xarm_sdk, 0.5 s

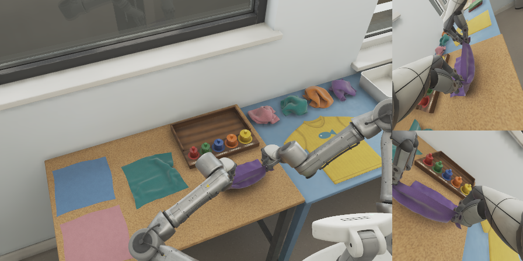R 601 -103 116, 1 0 -100, 100 0 1, 0, tips 17 44 135, 25 53 136, 8 51 135, -11 51 132. L 600 82 115, 0 0 -100, -50 86 0, 0, tips 19 -55 132, 28 -61 138, 5 -42 131, -11 -51 131. Base. Camera -159 502 1338, 64 -24 -73, -37 -93 -2
right.set_servo_cartesian([600.5, -102.6, 116.0, 179.7, -0.1, 90.3])
right.set_gripper_position(0)
right.move_thumb(17.4, 43.9, 135.0)
right.move_index(25.4, 53.4, 135.5)
right.move_middle(7.9, 51.0, 135.1)
right.move_ring(-11.3, 51.4, 131.7)
left.set_servo_cartesian([599.8, 82.1, 114.9, -179.9, 0.1, -149.8])
left.set_gripper_position(0)
left.move_thumb(19.4, -55.0, 132.0)
left.move_index(28.3, -60.8, 137.5)
left.move_middle(5.4, -42.2, 130.7)
left.move_ring(-11.3, -51.2, 131.2)
base.move(0.0, 0.0, 0.0)

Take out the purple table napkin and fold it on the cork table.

right.set_servo_cartesian([564.4, -103.0, 79.1, 179.9, -0.1, 90.3])
right.move_thumb(22.4, 81.0, 116.0)
right.move_index(19.1, 31.7, 125.2)
right.move_middle(5.2, 40.7, 129.6)
right.move_ring(-11.3, 51.5, 131.8)
left.set_servo_cartesian([563.7, 81.6, 78.8, -180.0, 0.0, -149.8])
left.move_thumb(21.9, -81.3, 116.9)
left.move_index(19.4, -32.3, 125.0)
left.move_middle(5.1, -40.9, 129.9)
left.move_ring(-11.3, -51.3, 131.2)
